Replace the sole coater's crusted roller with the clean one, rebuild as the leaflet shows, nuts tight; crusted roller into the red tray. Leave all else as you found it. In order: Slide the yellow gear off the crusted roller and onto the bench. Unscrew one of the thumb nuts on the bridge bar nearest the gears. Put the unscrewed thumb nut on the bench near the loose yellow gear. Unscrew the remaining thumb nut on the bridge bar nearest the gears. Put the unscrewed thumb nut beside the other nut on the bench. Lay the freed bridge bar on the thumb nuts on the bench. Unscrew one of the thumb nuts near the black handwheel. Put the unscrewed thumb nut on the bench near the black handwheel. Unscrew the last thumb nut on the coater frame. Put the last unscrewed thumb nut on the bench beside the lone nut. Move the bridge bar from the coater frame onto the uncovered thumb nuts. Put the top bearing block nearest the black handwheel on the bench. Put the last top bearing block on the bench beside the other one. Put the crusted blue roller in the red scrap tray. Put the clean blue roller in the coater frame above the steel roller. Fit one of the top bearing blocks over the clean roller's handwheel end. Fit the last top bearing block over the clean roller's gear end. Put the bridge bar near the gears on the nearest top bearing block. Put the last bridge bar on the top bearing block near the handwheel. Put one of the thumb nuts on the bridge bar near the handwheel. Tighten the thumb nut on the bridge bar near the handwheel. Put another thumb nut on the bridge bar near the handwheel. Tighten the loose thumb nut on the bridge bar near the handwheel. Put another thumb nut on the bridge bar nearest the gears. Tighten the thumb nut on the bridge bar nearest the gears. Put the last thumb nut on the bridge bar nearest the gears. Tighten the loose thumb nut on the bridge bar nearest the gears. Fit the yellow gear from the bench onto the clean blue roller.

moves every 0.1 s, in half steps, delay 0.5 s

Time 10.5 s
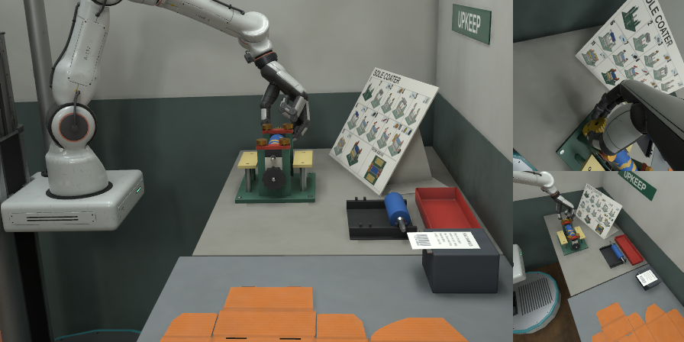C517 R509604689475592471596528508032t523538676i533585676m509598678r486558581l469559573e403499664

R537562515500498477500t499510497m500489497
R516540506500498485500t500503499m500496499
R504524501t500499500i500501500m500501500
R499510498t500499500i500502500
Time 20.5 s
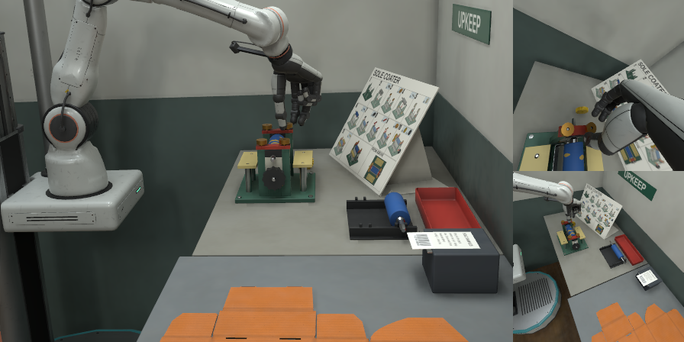C517 R519592677500600499559500581041t527532678i534594678m509594678r486557594l470556584e403499651

R451496509t513507500
R449496489t518506501
R458494476t525501502
R477494469t528493504
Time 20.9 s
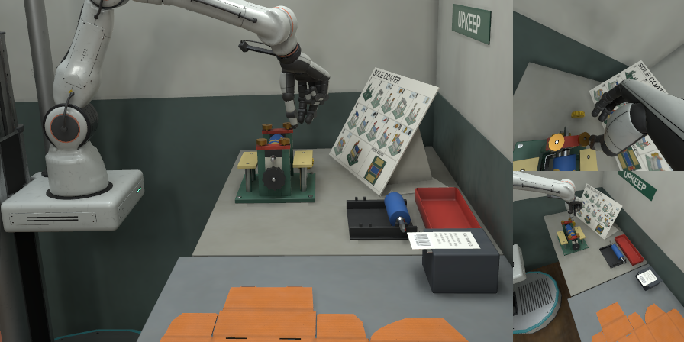C517 R522592683500600499558501581038t513534677i534594678m509594678r486557594l470556584e408500652

R487500468t530487505
R487508476t528490504
R489514482t519490502
R493506489t506494501
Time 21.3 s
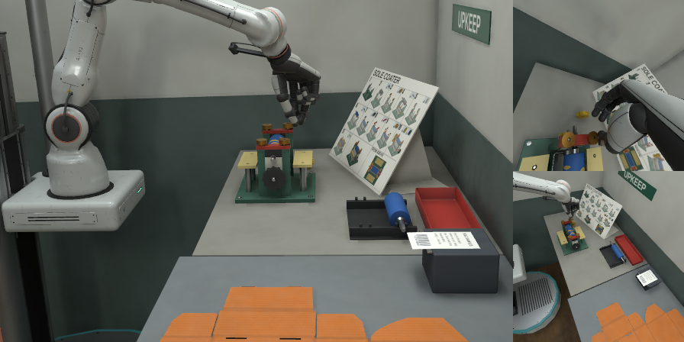C517 R517592682503600499557500582020t501552671i534594678m509594678r486557594l470556584e402498653

Rt491499501
Rt485501500
R498498499t488502500
R506498500
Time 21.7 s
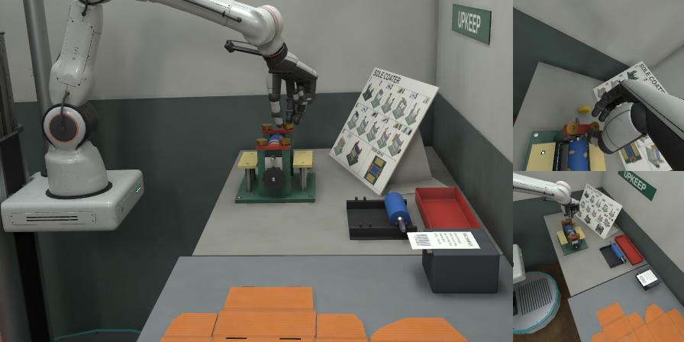C517 R514592676501600499558500582032t532540676i534594678m509594678r486557594l470556584e400498651

R528498505t498501500
R545498513
R542500524
R524498535
